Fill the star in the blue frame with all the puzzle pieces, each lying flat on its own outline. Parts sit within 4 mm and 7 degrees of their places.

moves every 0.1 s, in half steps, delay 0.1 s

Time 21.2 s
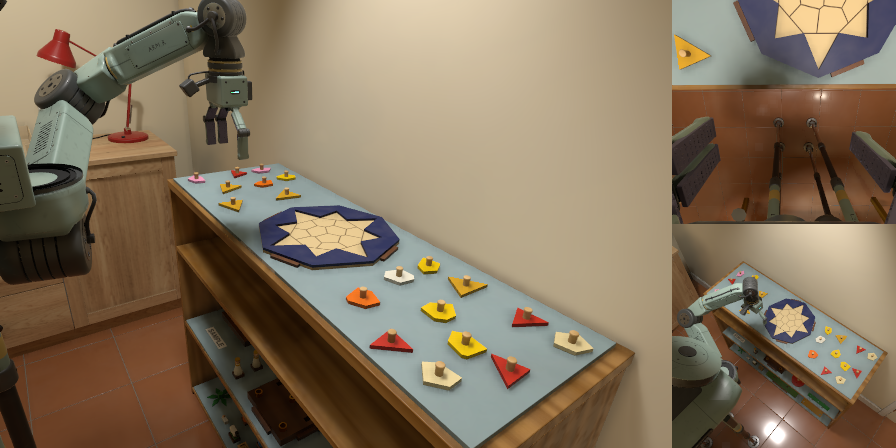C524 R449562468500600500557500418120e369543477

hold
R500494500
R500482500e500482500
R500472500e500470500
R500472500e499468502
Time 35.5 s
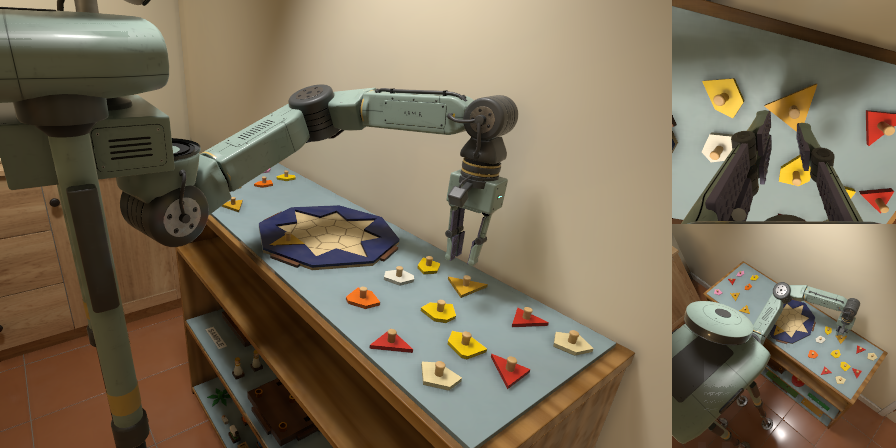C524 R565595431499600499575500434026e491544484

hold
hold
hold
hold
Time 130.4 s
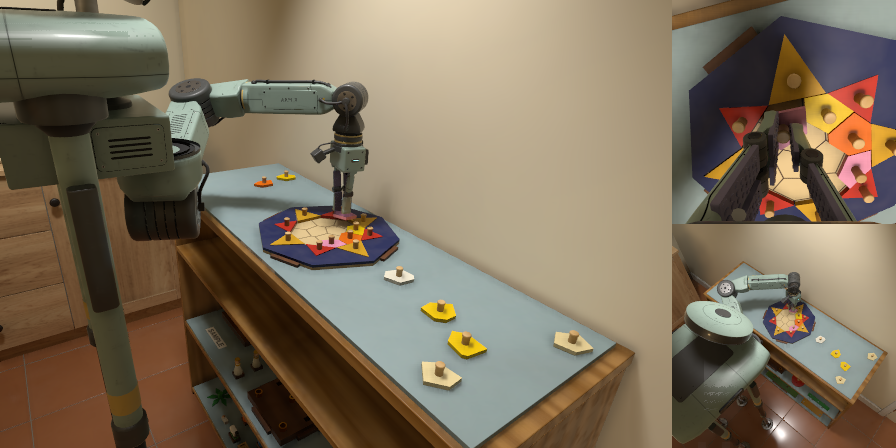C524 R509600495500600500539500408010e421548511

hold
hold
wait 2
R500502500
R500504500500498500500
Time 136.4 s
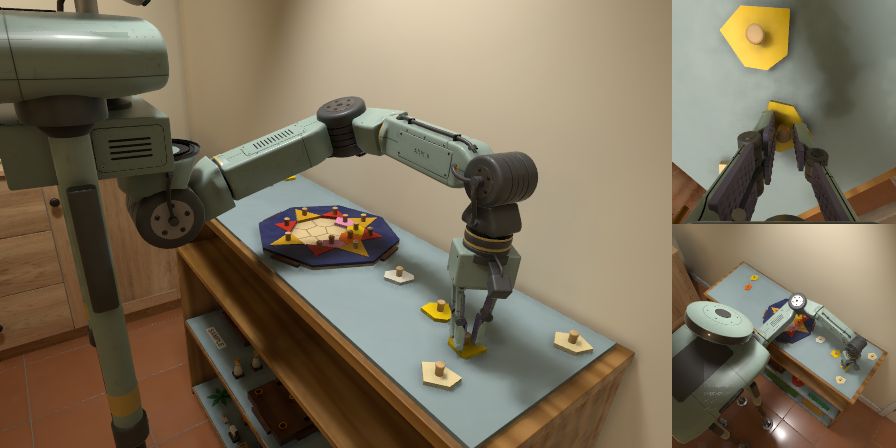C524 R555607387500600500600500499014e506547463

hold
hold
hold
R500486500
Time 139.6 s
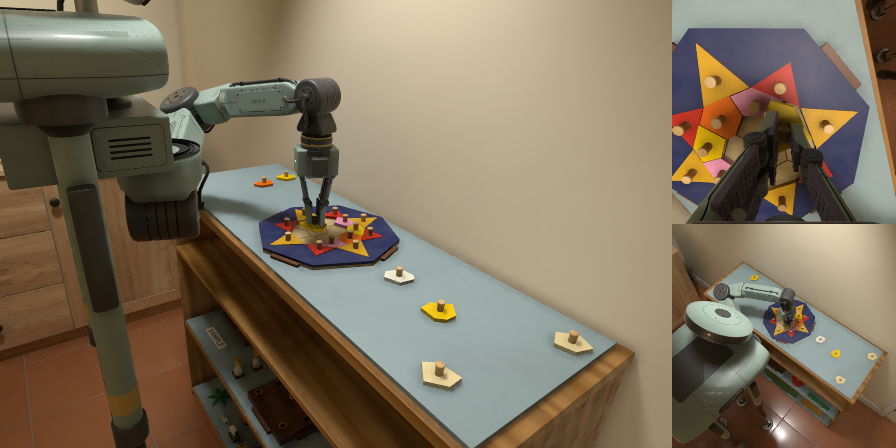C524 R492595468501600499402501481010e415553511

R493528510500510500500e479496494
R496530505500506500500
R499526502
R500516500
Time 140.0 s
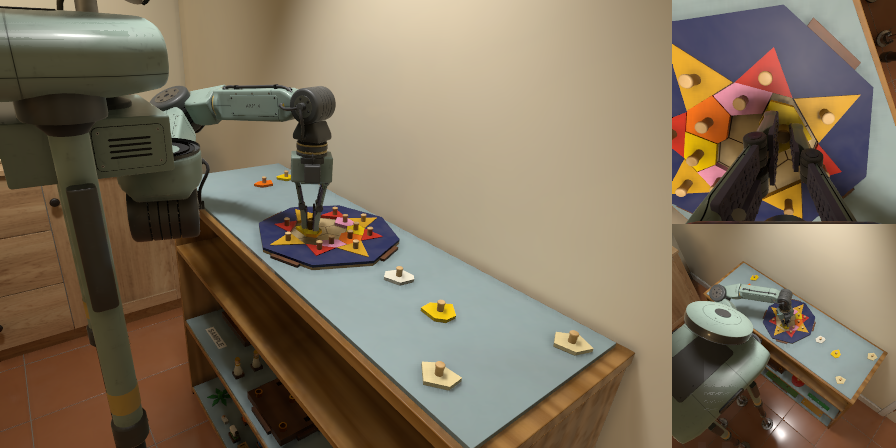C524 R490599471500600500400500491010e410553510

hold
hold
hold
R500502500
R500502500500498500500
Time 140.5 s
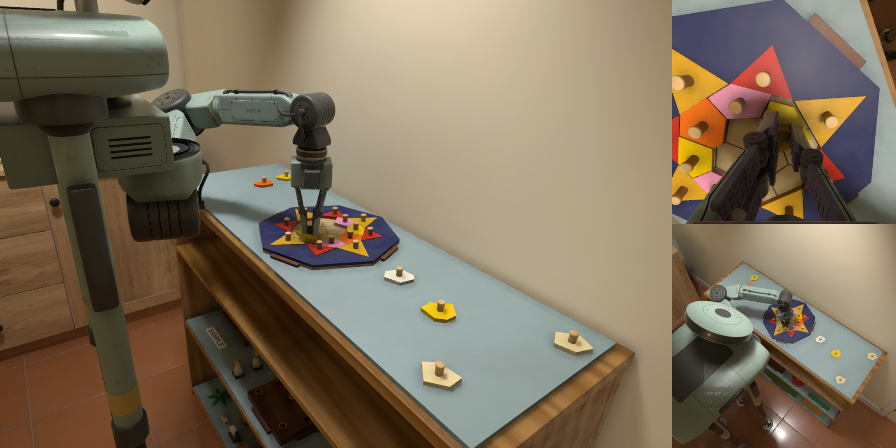C524 R490602471500600500400500491010e410554511

R499504502
R499508502
R500510497
R502508494500498500500
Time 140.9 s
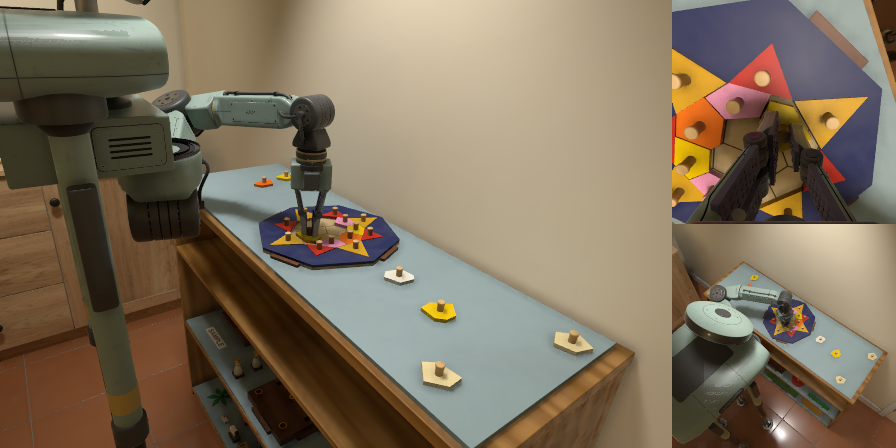C524 R490603471500600500400500490010e410555511

R502508494
R501506496
R500504497
hold
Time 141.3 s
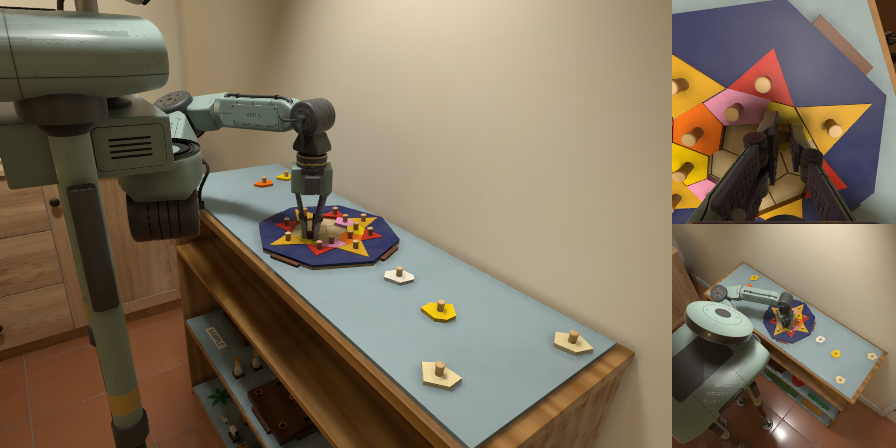C524 R490605470500600500401500489010e411555511

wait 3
R499502502
hold
hold
R498502499500500500511
hold
hold
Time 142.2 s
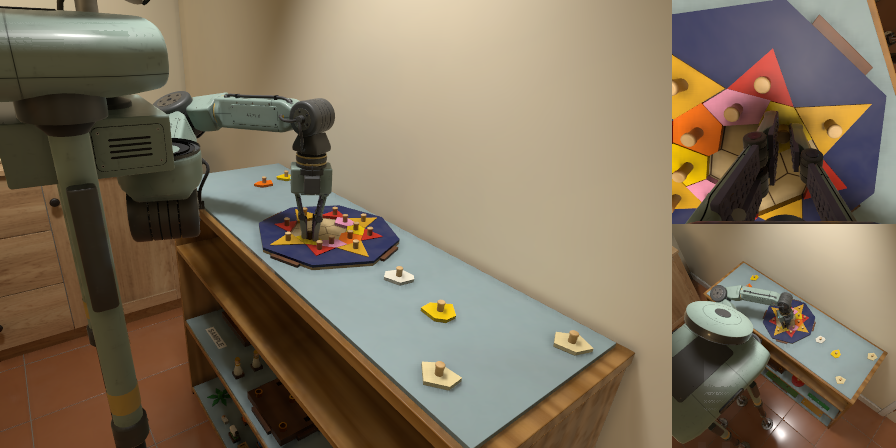C524 R490605470500600500401500489012e410555511

hold
hold
R500488503
R500472500
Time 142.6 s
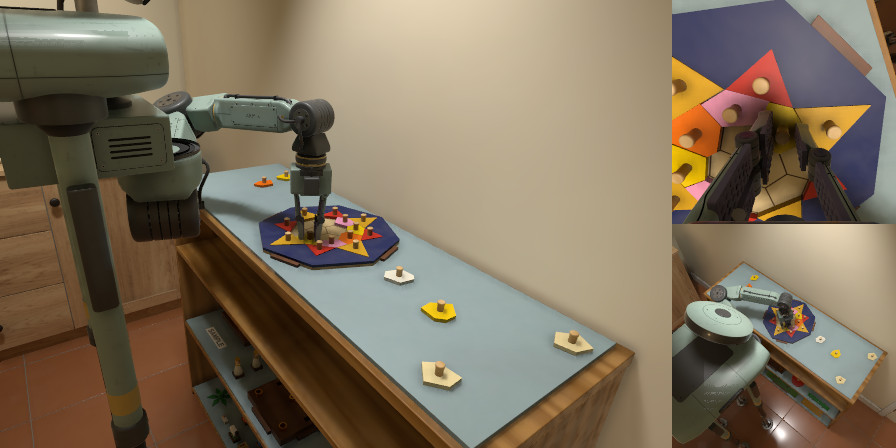C524 R490605470500600500401500489022e410555511

R503462492e508474493
R509458482500498500504
R519464465500494500500
R528476443500492500500
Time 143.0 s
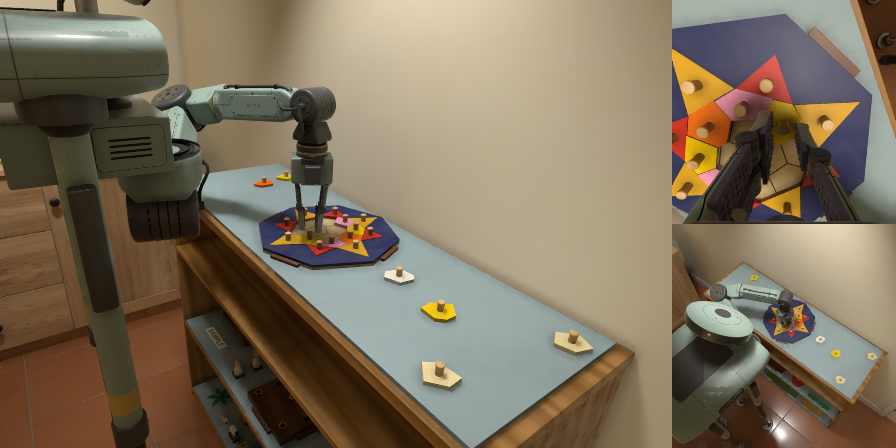C524 R491598468500600500401500489022e412551510

R541488420500490500500
R550496402500488500500e615472497
R554500393499486502500e638488494
R557500390497486500500e643496484
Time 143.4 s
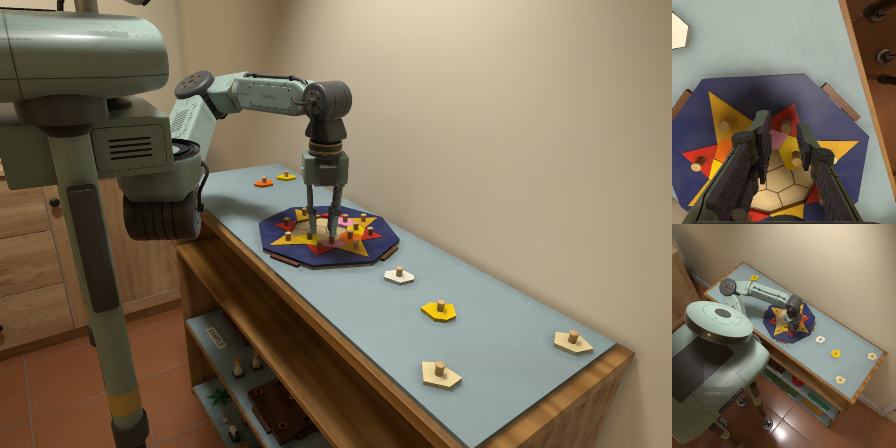C524 R499595453500600501402500482026e429543509

R556500394498486499500e641506474
R554500393498486499500e637500459
R557502390498486499500e638506447
R554502393501486498500e623502438
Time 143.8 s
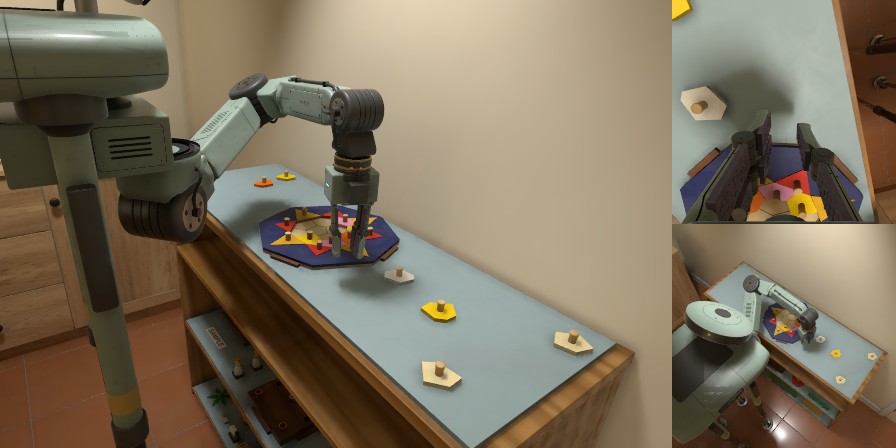C524 R511595429500600500404500472026e461542503

R555500391498486499500e624516426
R556500394498488499500e608512421
R555500391498486499500
R555500391500486497500
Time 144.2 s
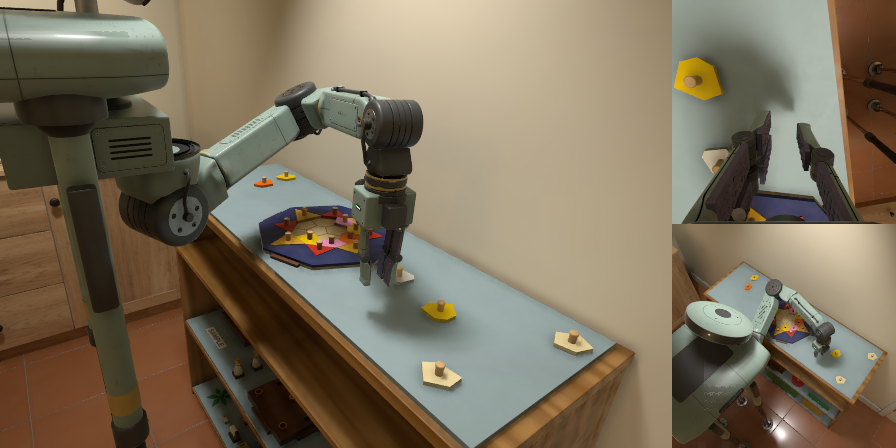C524 R522595406499600500407499462026e487544488

R557498392500486497500e580510405
R556500394498486499500e575520401
R548502408498488499500e554510413
R540500425500490497500e536502427
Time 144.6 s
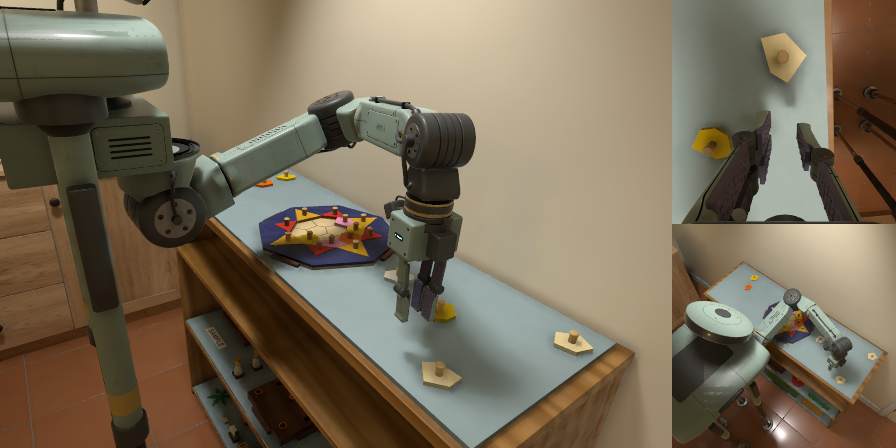C524 R534595382499600500412499453026e504545467

R530500447e522500449
R521504466498496499500e511500468
R512504484
hold
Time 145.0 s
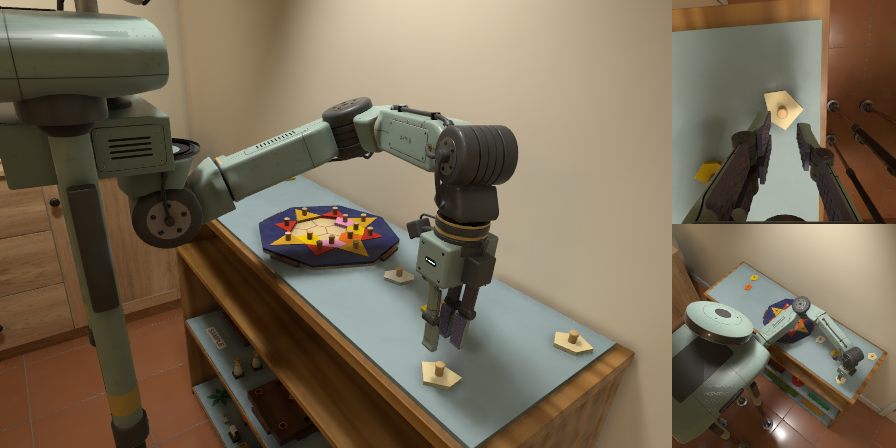C524 R540595370500600501414500448026e510545454

hold
R500518503
R499534504
R499544504
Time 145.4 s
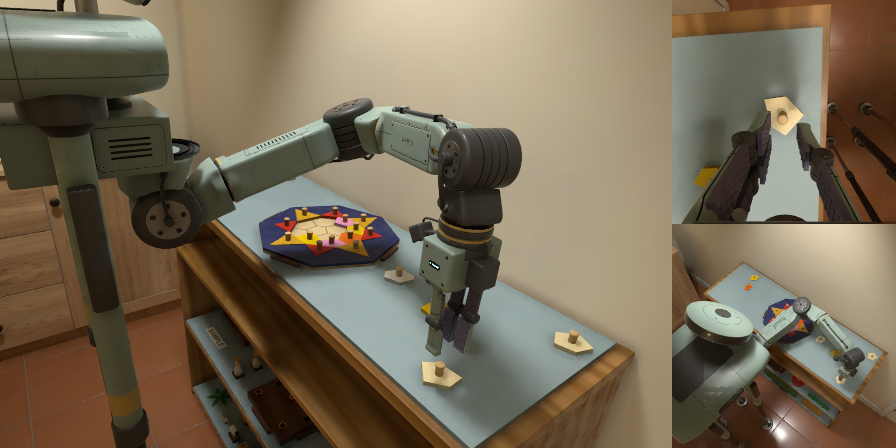C524 R541595369500600500415500448026e510546454

R500544503
R500534500
R502520501500500500474
R500510500e499498502
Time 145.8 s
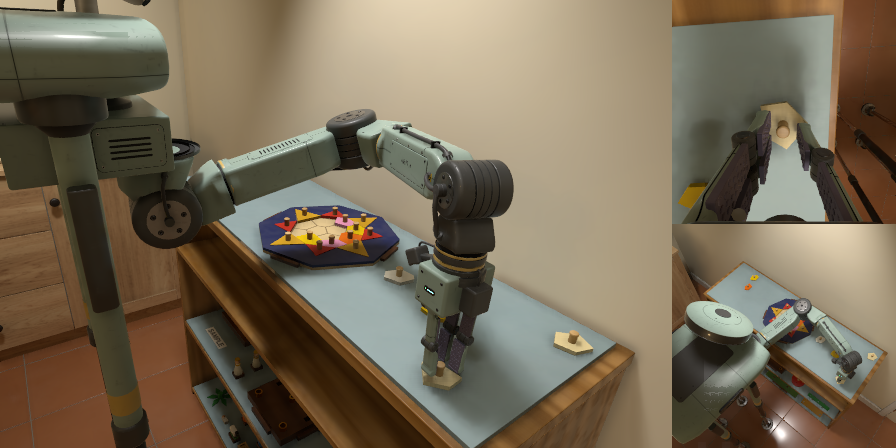C524 R541605370500600500415500448026e511551455

hold
hold
hold
hold
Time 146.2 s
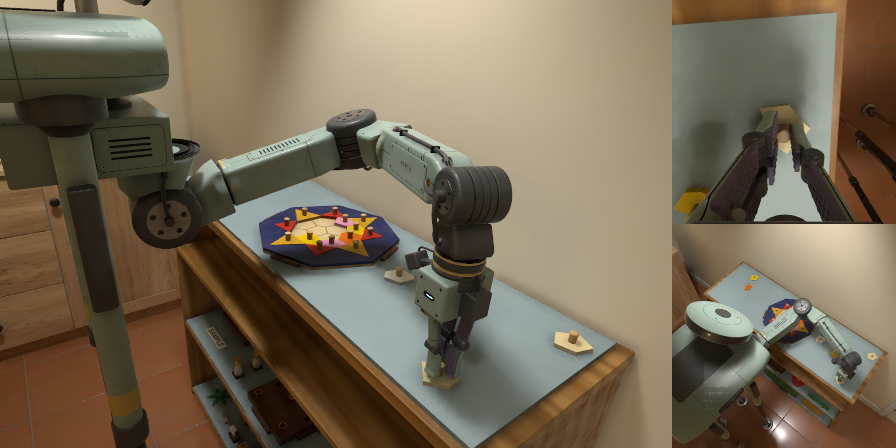C524 R541607370500600500415500448012e511550455

hold
hold
R500486500
R500472503500498500500
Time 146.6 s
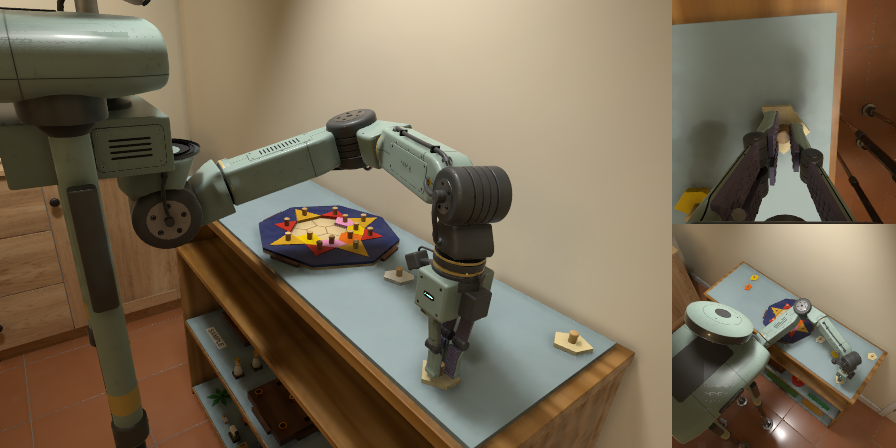C524 R541607370500600500415500448011e511550455

R494458511500494500500
R487454523500486500500
R476460545500472500500e471470541
R466472567500458500500e458468561
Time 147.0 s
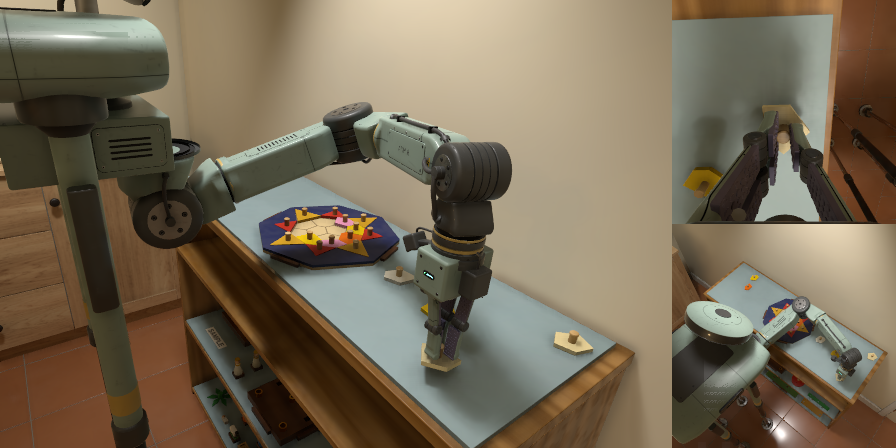C524 R539599372500600500417500444010e509547457

R454486590500446500500e453496585
R446494607500436503500e444514600
R443500615500430503500e426506604
R440500618500428503500e408492601
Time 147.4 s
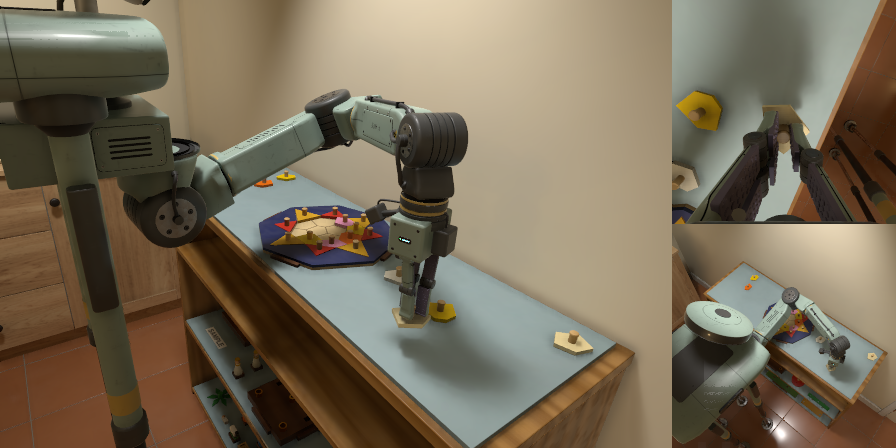C524 R531595390501600499444500417010e499545474

R441500614502430501500e397488592
R441502616502428501500e383490587
R441502616500428503500e375494578
R440500618500428503500e367498569
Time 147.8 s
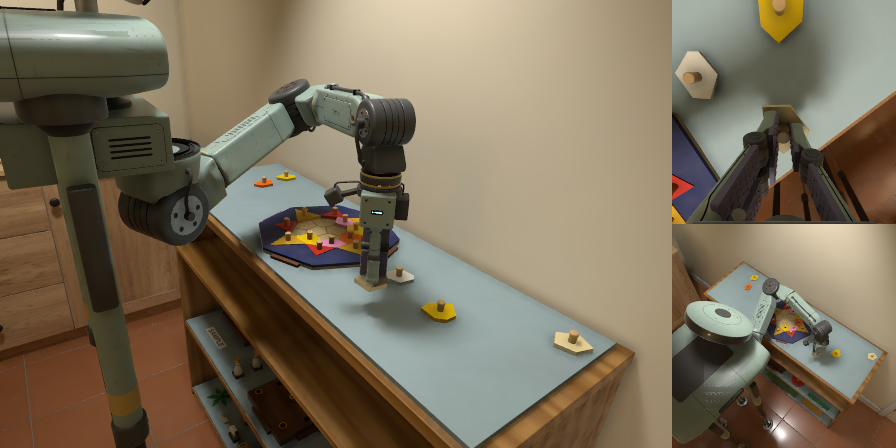C524 R518595414501600500493500400010e477543495

R440500618500428503500e358500558
R441500616502428501500
R443500615502430501500
R440500618502430501500
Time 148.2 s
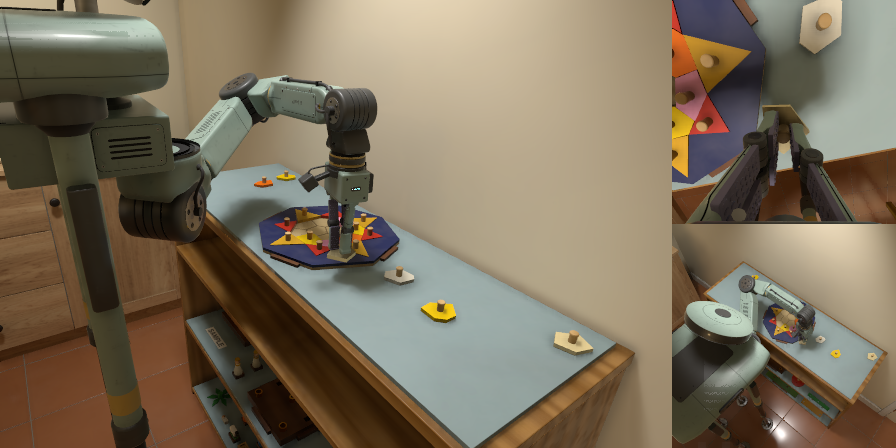C524 R506595439501600500544499410010e447543508

R440500618500430503500e355512505
R441500616499428502500e362510490
R448500604502436501500e382506483
R458502588502448501500e409506481
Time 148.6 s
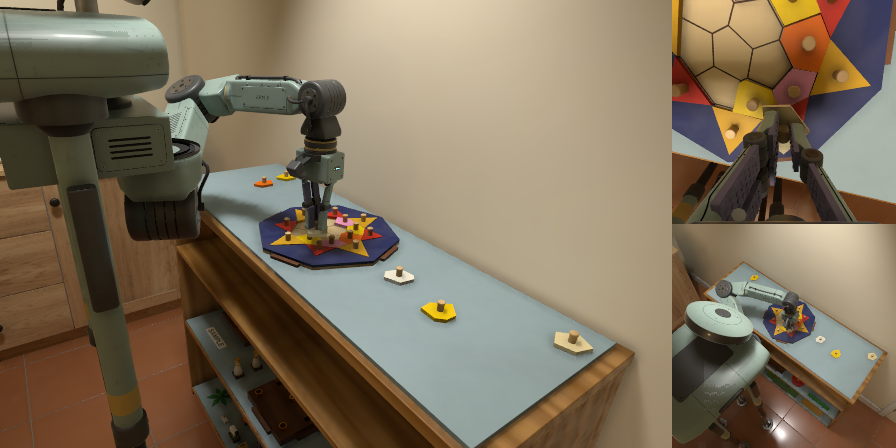C524 R493595464500600499583499444010e416547510

R469504567502460501500
R476508547502470501500
R485518529502482501500
R492528517500490500500
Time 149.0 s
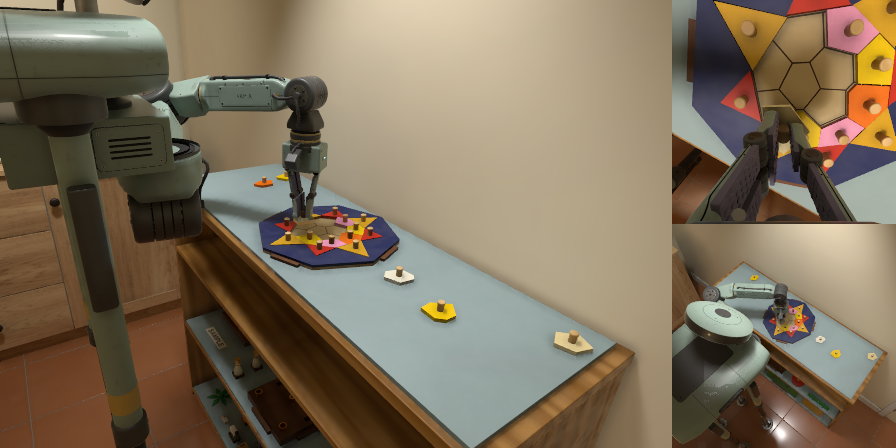C524 R486596478500600500596500472010e401548506

R497532508
R499526502
R500514500
hold
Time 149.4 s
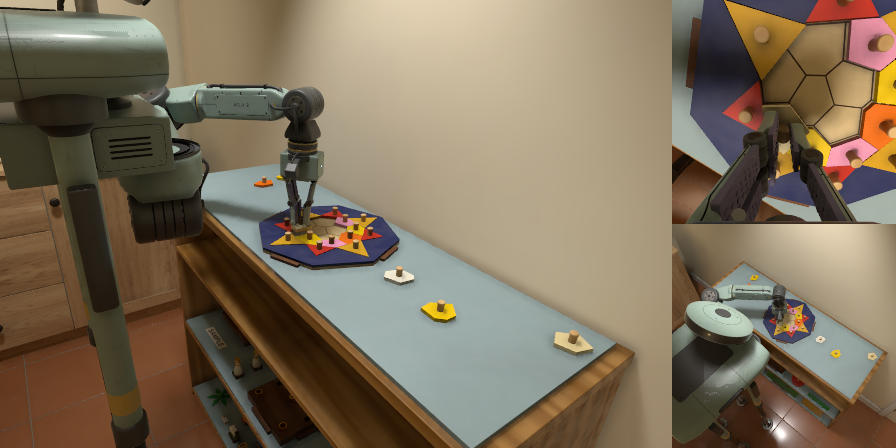C524 R485602481500600500597500476010e399551506

hold
hold
R501502498
R501502498500498500500
R500504500
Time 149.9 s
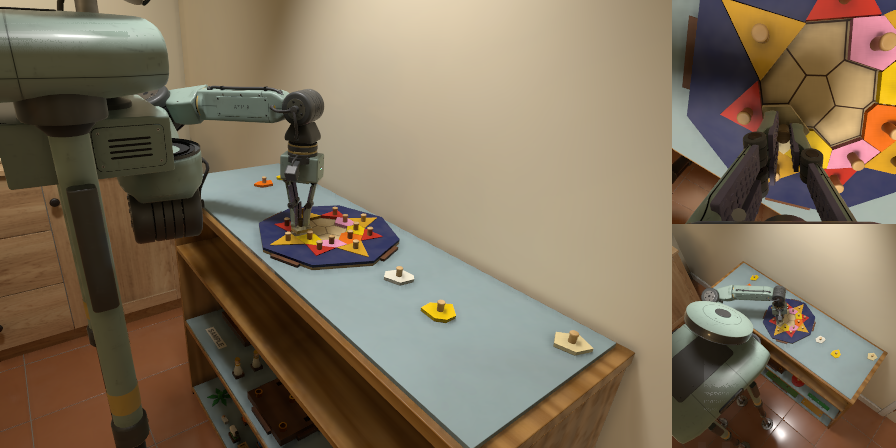C524 R485603480500600500597500476010e399552507

R500508500
R498510499
R498510496
R498508493
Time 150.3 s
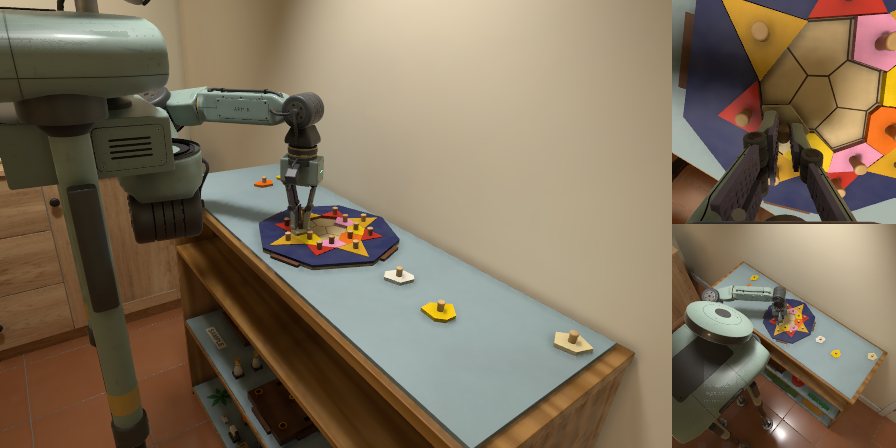C524 R485604480500600500597500477010e399552507

R496506495
hold
R500502500
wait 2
R500502500500500500511
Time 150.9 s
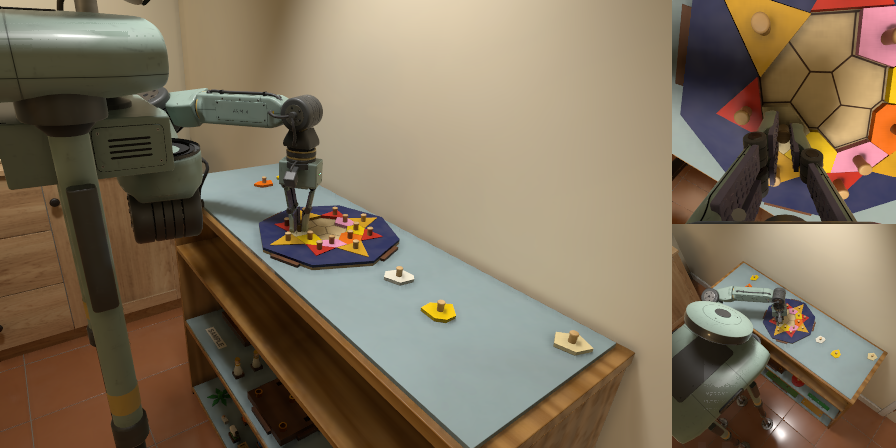C524 R484605480500600500597500477010e399553507

hold
hold
hold
R500494500
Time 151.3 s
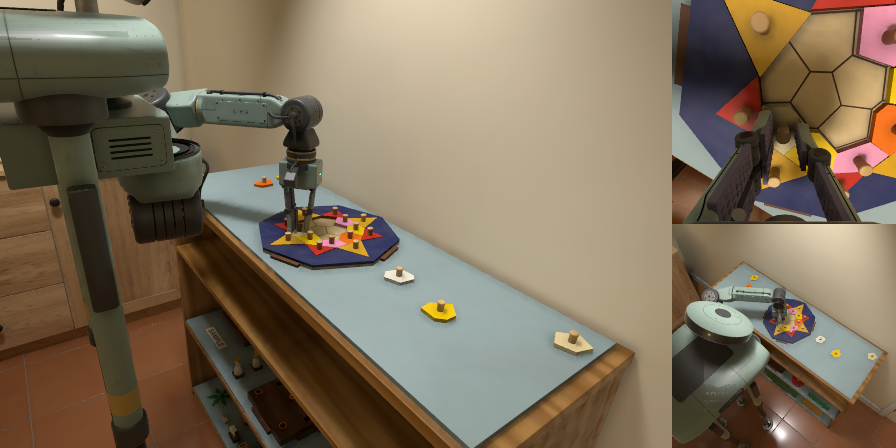C524 R484606479500600500597500477022e399553507

R500480500
R499466504
R495460514500502500500e492482491
R488462529500504500504
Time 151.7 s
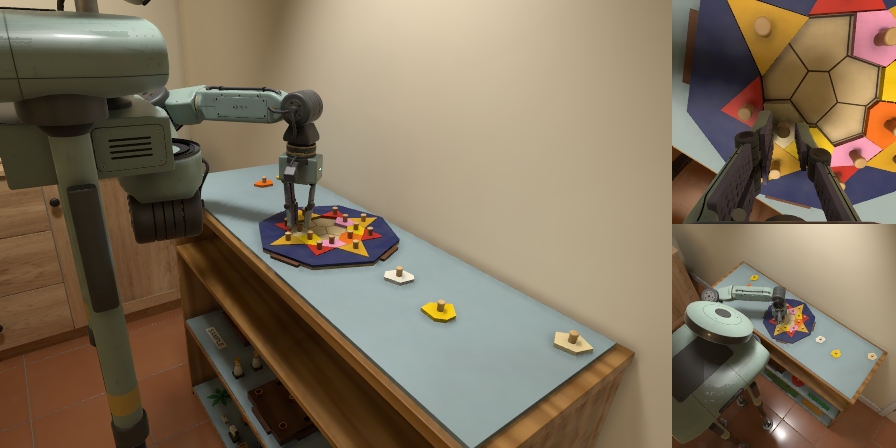C524 R484602480500600500597500477022e399551506

R480470553500508500500
R471482574500512500500
R462492596500516500500e448504476
R455498612500518500500e449498471
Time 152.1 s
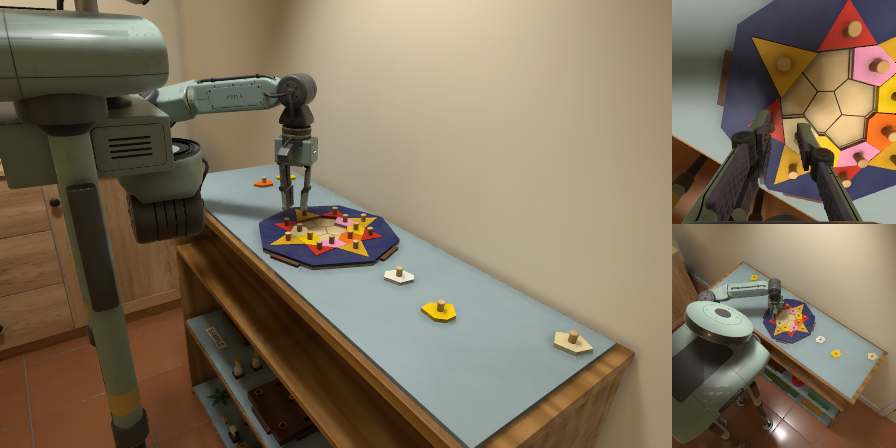C524 R480595490500600500596500472026e393553504

R453500618502518501500e457496474
R453502620502520501500e469492479
R453500620503520500500e480500487
R453500618503520500500e488518499
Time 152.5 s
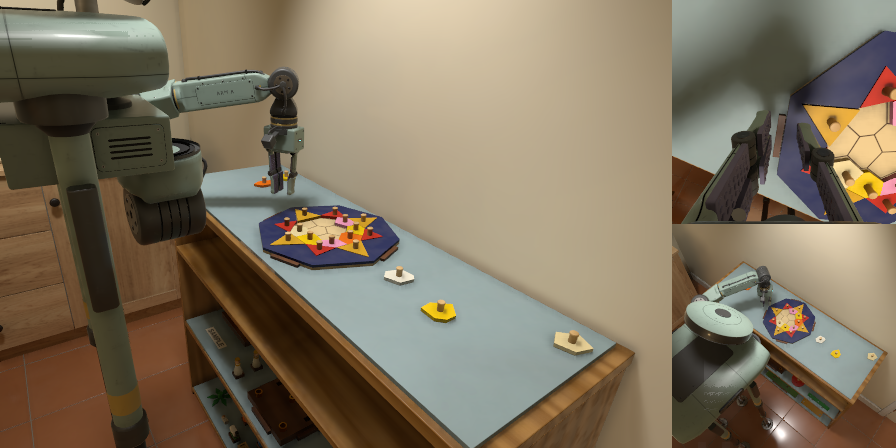C524 R471595515500600499591500458026e384552499

R453502620502518501500e498500499
R453502620502518501500e507482498
R453500620503520500500e514490505
R457500613503518500500e519506515
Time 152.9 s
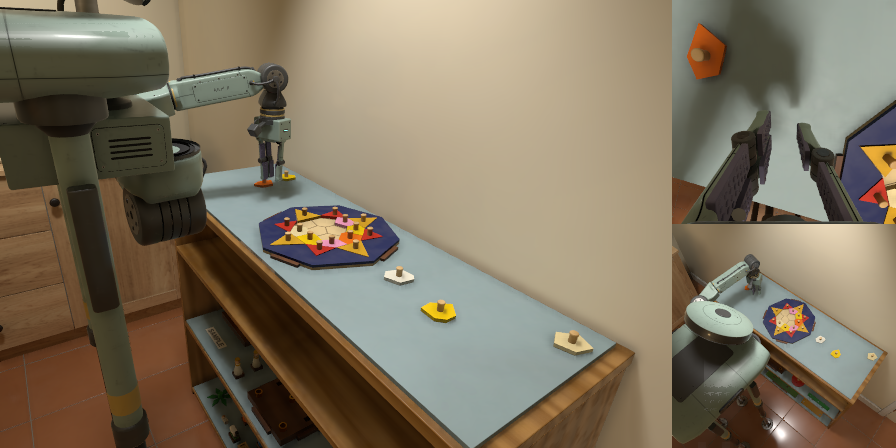C524 R460595541500600499584499446026e383552499

R464500596503516500500e522508517
R474502573502512501500
R484504548502508501500
R491504528
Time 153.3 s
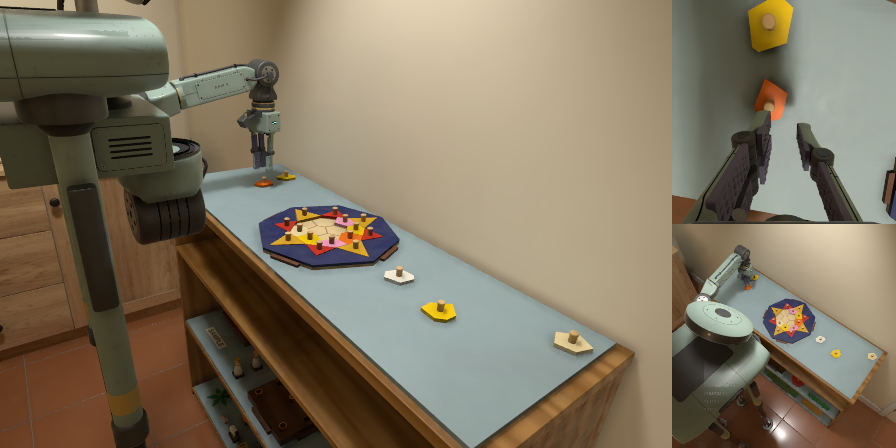C524 R452595561501600499577499437026e387554502

hold
R500500503
hold
hold
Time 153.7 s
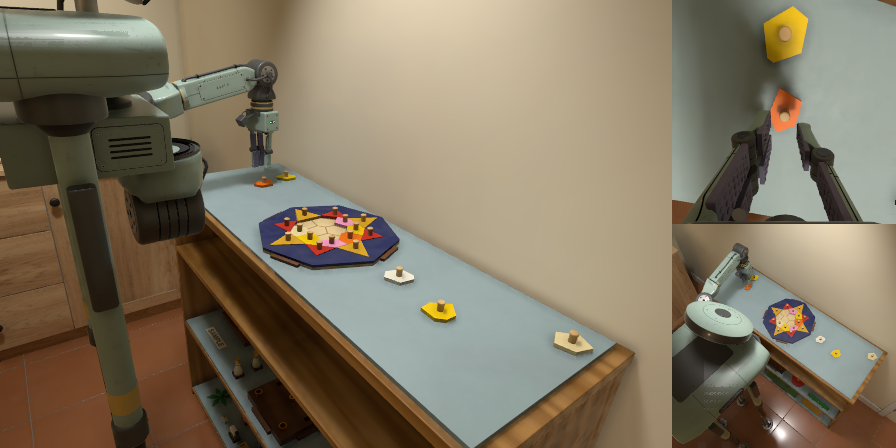C524 R451595565500600499576499435026e389554503

R503516500
R504534501
R504546501
R503544500e491516498
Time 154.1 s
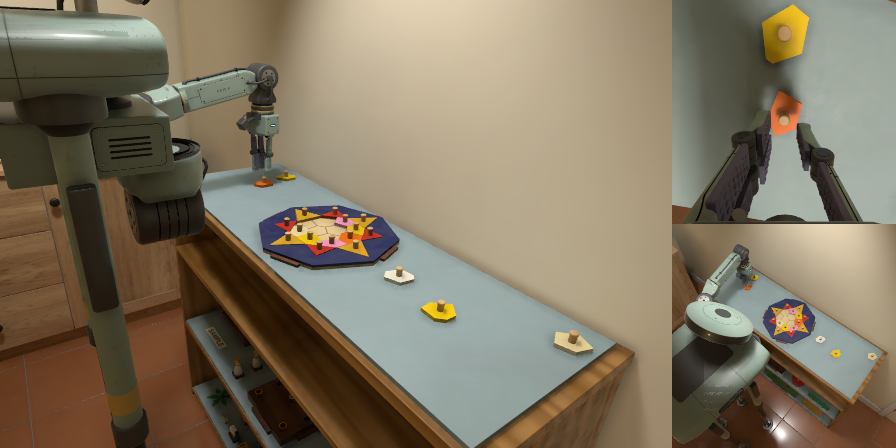C524 R451599565500600499576500435026e388556503

R501532498
R500522500502500501474
hold
R500504500
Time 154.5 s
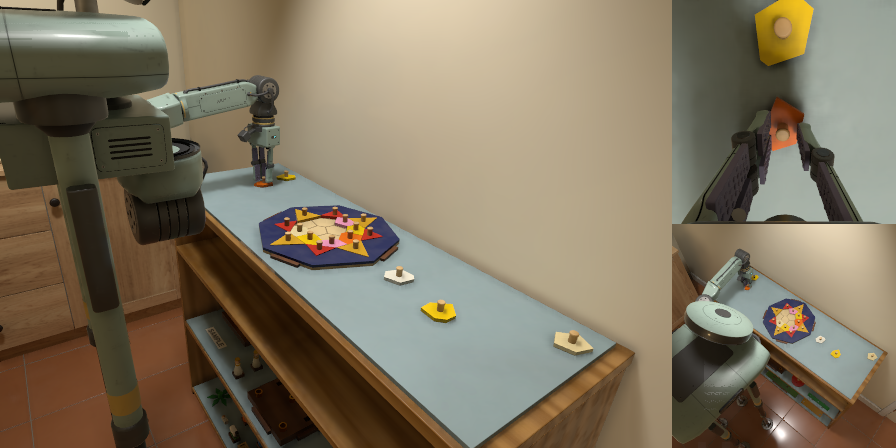C524 R452606565500600500576500435026e387559503

hold
hold
hold
hold
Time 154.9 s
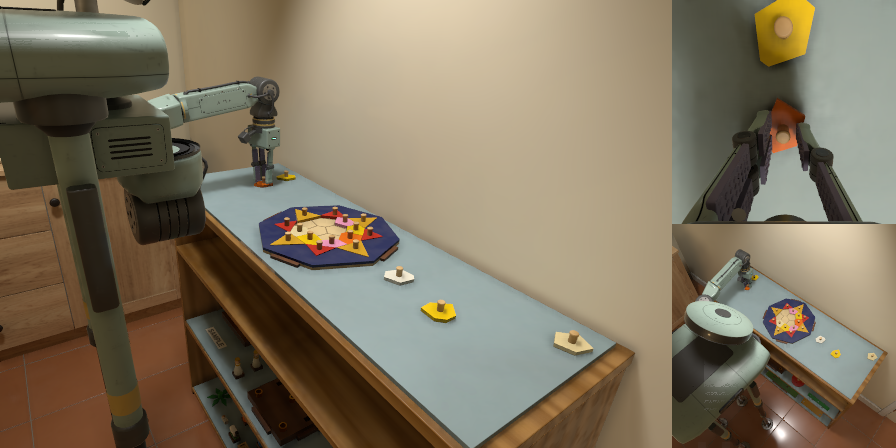C524 R452607565500600500576500435022e387559503

hold
hold
R500486500
R501470498
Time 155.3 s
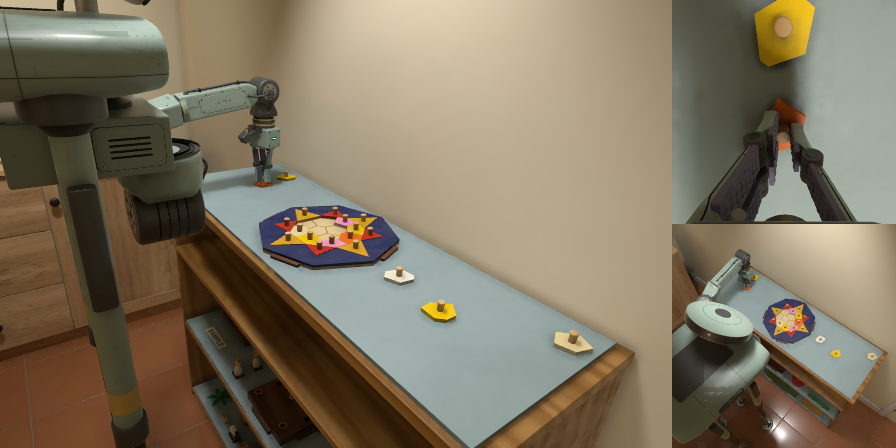C524 R452607565500600500576500435011e387559503

R506458489
R511456478
R521460456500498500500e493476490
R533472434498496499500e490478487
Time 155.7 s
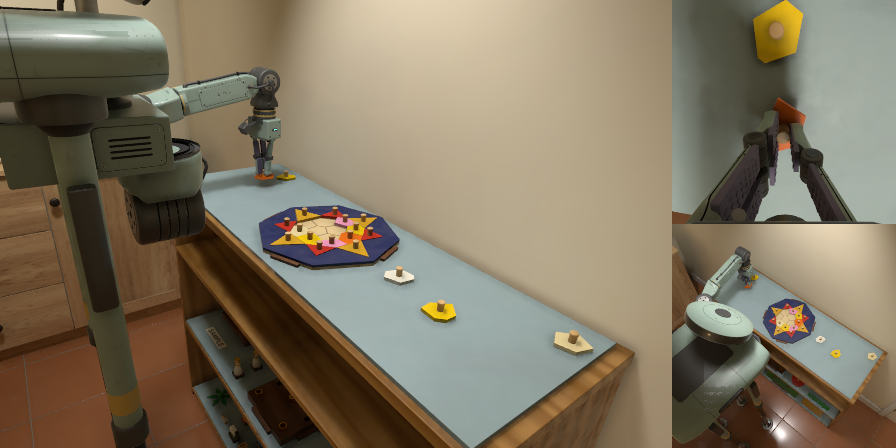C524 R453599562500600500576501435010e388556503

R544486413498494499500e487484487
R552494396498494499500e488488489
R555498388500492500500e492488491
R556500387497492500500e501484496
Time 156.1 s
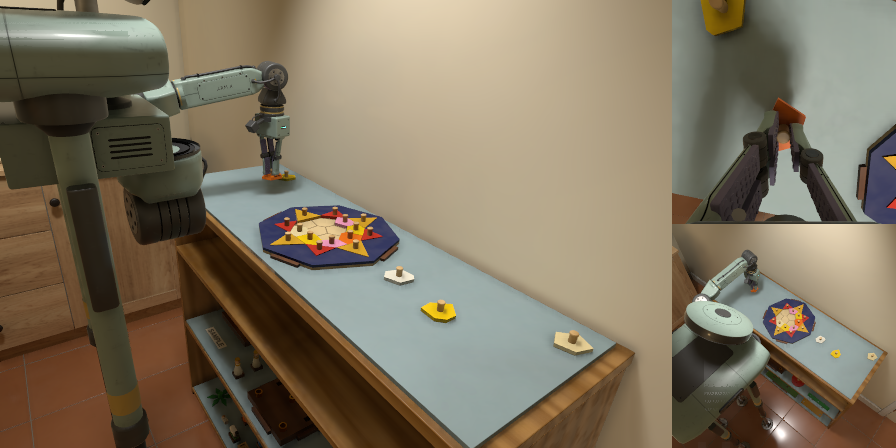C524 R460595548500600501578500438010e385552500

R557500385497492500500e510482500
R559500384498494499500e518482503
R556500387498494499500e524480505
R557500390498492499500e532474507
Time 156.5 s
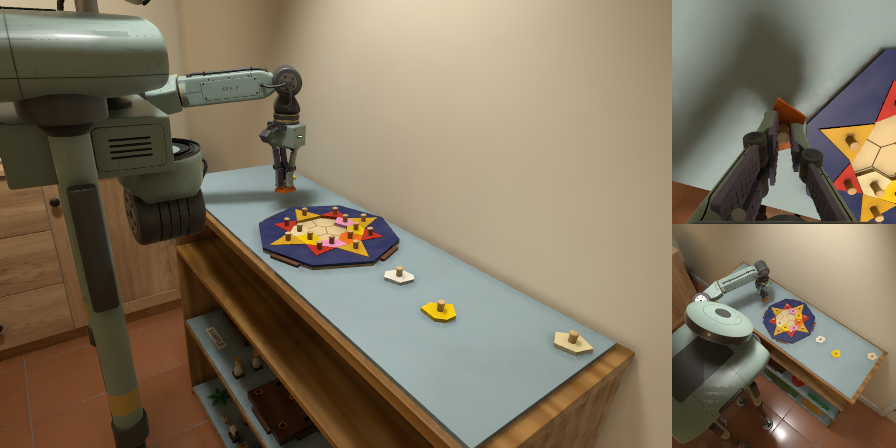C524 R473595521500600501582501443010e387548499

R551500400497494500500e537472508
R543502414497494500500e536480509
R533504434e532504517
R524508455498498499500e525526524
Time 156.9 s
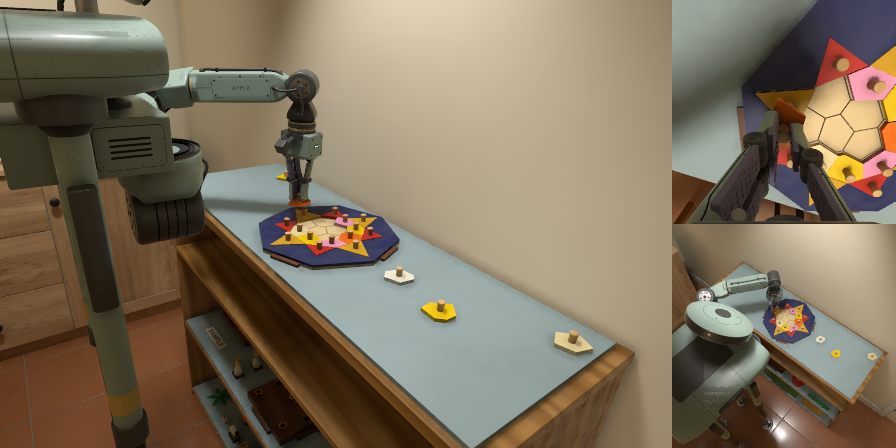C524 R484595499499600501585501447010e394542501

R516518472498498499500e518524519
R509528484e509518512
R503530492e502514507
R501528498
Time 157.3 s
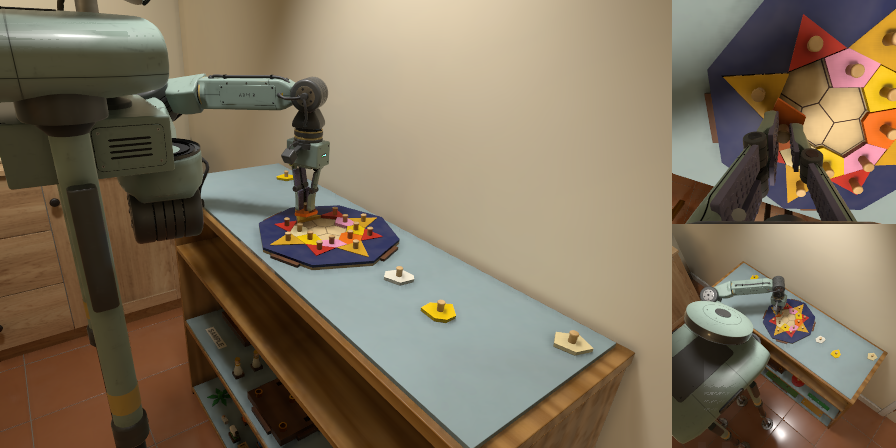C524 R487598492500600500585500448010e398546505

R500516500
R500506500
hold
hold
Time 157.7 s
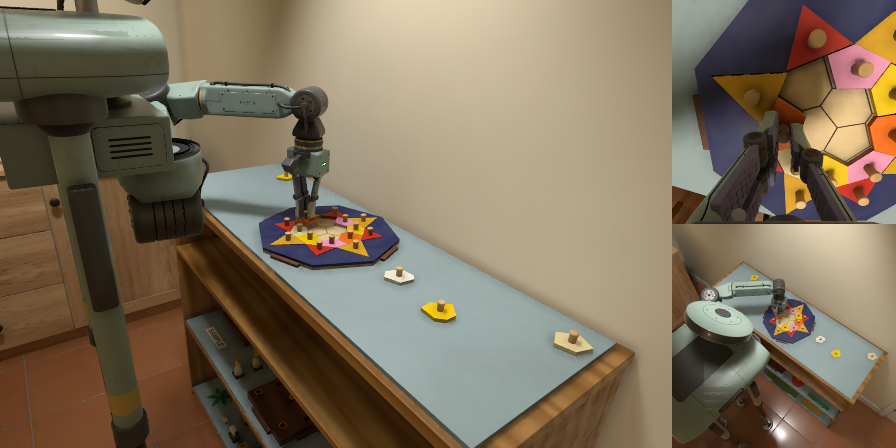C524 R488602492500600500585500448010e398548505

R500500500500498500500
R502502501500496500500
R502504501500496500500
R500508500
R497510500
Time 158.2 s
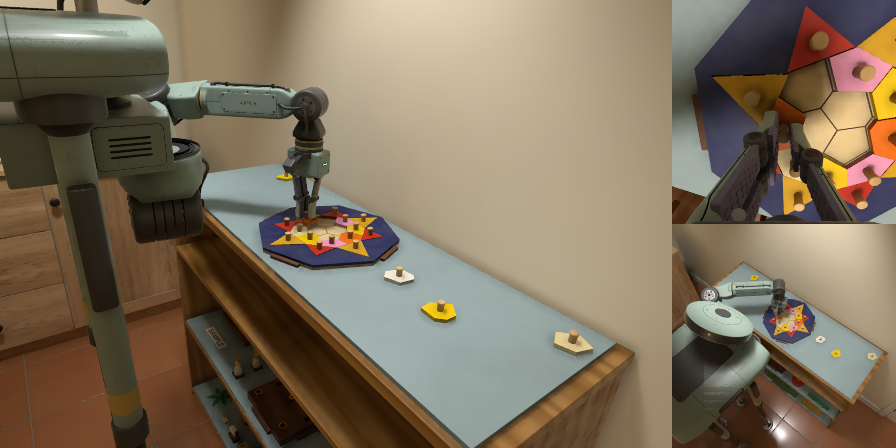C524 R488603492500600500587500450010e399548505

R494510501
R496508499500498500500
R497506500
hold
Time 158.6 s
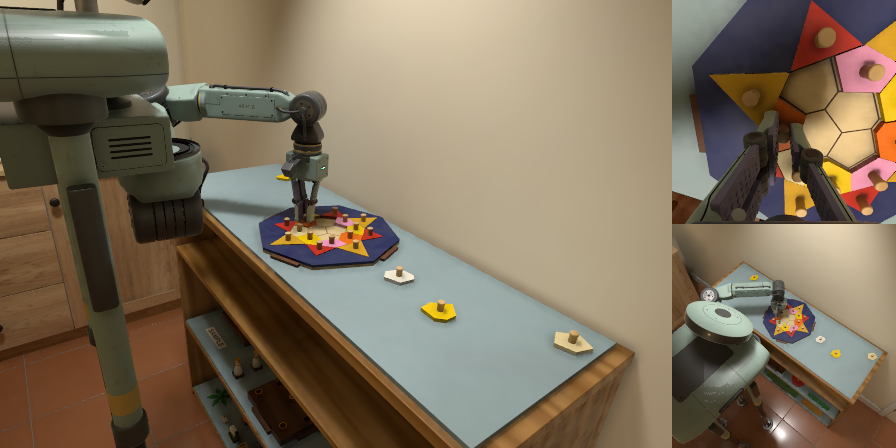C524 R487605492500600500587500450010e398549505

hold
hold
R500502500500500500511
hold
hold
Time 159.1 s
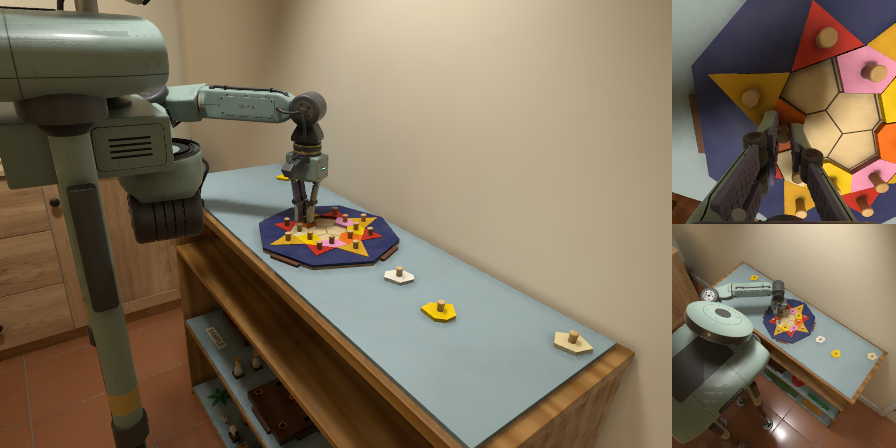C524 R487605492500600500587500451012e398549505

hold
hold
hold
R500492500
R500476500
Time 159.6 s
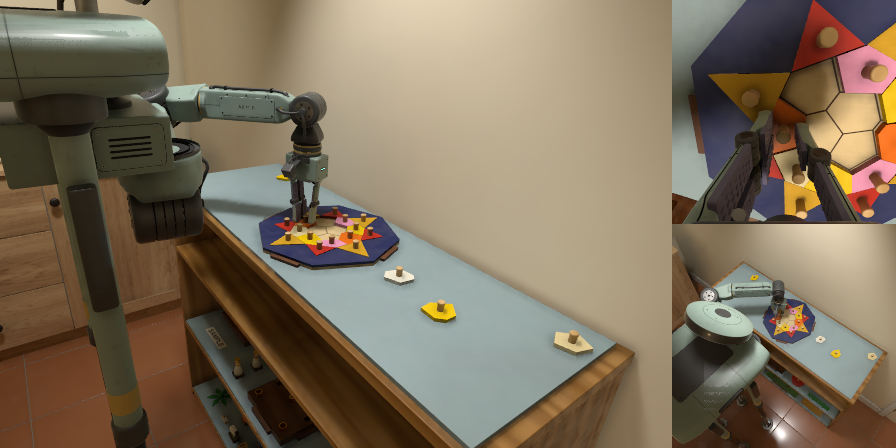C524 R487605492500600500587500451022e398549505

R502464497
R511458488500498500500
R527464475500496500504e531466499
R547474458500492500500e555464504
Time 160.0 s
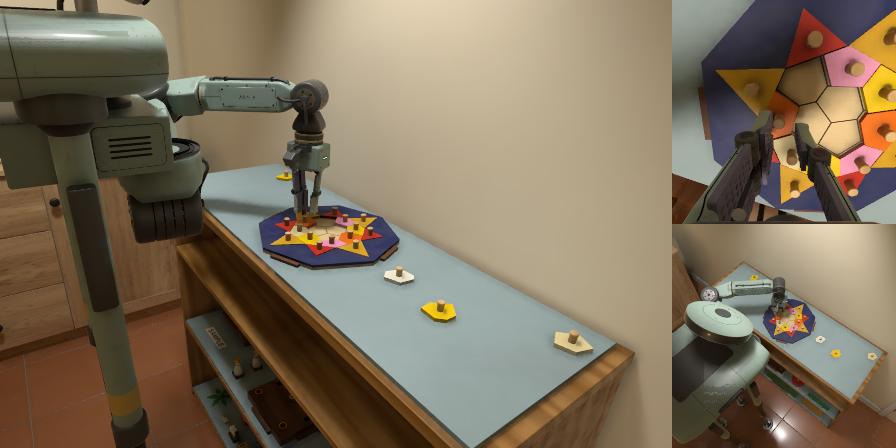C524 R488599491500600500587500451022e399547505

R566484440500488500500e587490521
R585494424500486500500e615508530
R596500414500484500500e635510525
R597500413500482500500e634494506
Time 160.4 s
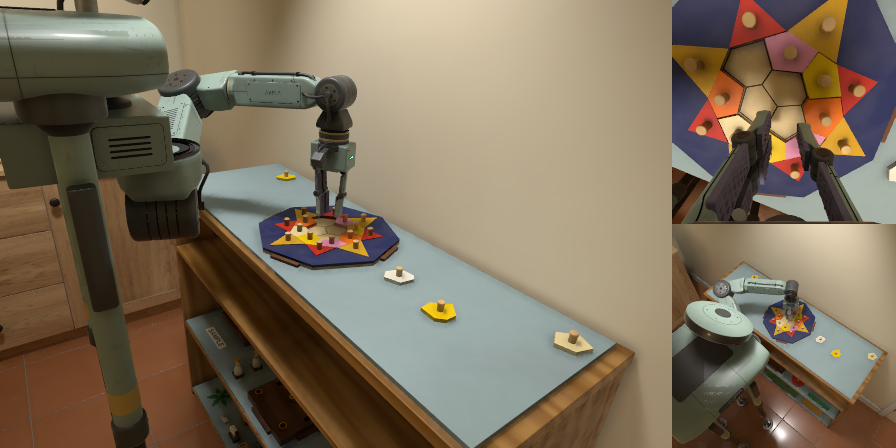C524 R504595477500600500591500460026e416543508

R598500411500482497500e640508498
R599500410500484497500e639504486
R599502410498484499500e635498472
R599500410500482500500e634510464
